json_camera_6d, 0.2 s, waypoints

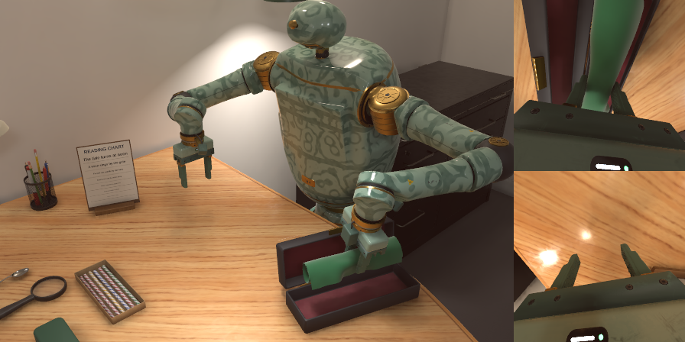R -180 23 1509, 3 88 47, -78 31 -54, 72. L 219 198 1131, -7 76 65, 36 63 -69, 41. Base. Camera 1584, -3 -88 -47
{"right": {"position": [-0.180, 0.023, 1.509], "rotation": [0.621, 0.353, -0.700, -0.783, 0.308, -0.540], "gripper": 0.072}, "left": {"position": [0.219, 0.198, 1.131], "rotation": [0.931, -0.189, 0.312, 0.359, 0.628, -0.691], "gripper": 0.041}, "base": [0.000, 0.000, 0.000]}

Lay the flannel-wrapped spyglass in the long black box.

{"right": {"position": [-0.180, 0.024, 1.509], "rotation": [0.621, 0.353, -0.699, -0.783, 0.312, -0.538], "gripper": 0.072}, "left": {"position": [0.219, 0.235, 1.153], "rotation": [0.931, -0.184, 0.314, 0.360, 0.594, -0.719], "gripper": 0.020}, "base": [0.000, 0.000, 0.000]}
